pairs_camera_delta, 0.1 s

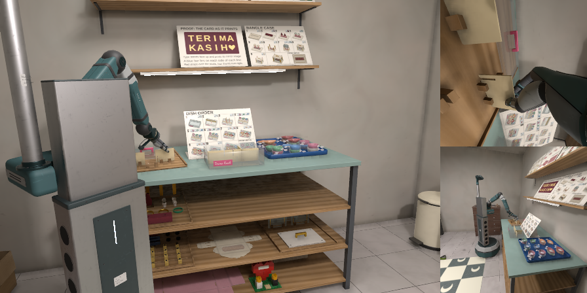R -295 20 1736, 63 64 45, -36 -27 89, 0, tips 15 40 124, 21 51 125, 5 52 125. Base. Camera 466, -3 -98 -22

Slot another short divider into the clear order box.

position x=-1 y=-35 z=-8 thumb thumb_x=+3 thumb_y=+28 thumb_z=-13 index index_x=-2 index_y=-20 index_z=-9 middle middle_x=+0 middle_y=-9 middle_z=-4
